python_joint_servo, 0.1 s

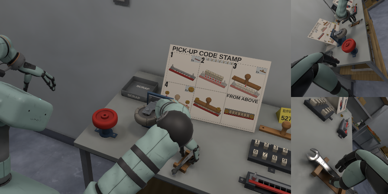R joints 140 59 -142 89 138 -100 173, 565 -364 879, 0 0 -100, -27 -96 0, 24, tips 13 21 105, 18 58 105, 3 58 105. L joints -13 130 54 107 152 -66 9, 479 201 1056, -1 0 -100, -64 76 0, 81, tips 13 10 103, 18 -89 104, 3 -90 105. Torso joints 123. Base. Camera -156 -493 1682, 74 31 -60, 41 -91 3
right.servo_j([2.436, 1.028, -2.484, 1.560, 2.408, -1.753, 3.018])
right.gripper.move(0.024)
right.move_thumb(0.013, 0.021, 0.105)
right.move_index(0.018, 0.058, 0.105)
right.move_middle(0.003, 0.058, 0.105)
left.servo_j([-0.234, 2.264, 0.941, 1.871, 2.644, -1.153, 0.164])
left.gripper.move(0.081)
left.move_thumb(0.013, 0.010, 0.103)
left.move_index(0.018, -0.089, 0.104)
left.move_middle(0.003, -0.090, 0.105)
torso.move(0.123)
base.move(0.000, 0.000, 0.000)

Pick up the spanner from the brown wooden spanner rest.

right.servo_j([2.426, 1.022, -2.490, 1.561, 2.397, -1.731, 3.015])
left.servo_j([-0.234, 2.263, 0.941, 1.872, 2.644, -1.153, 0.164])
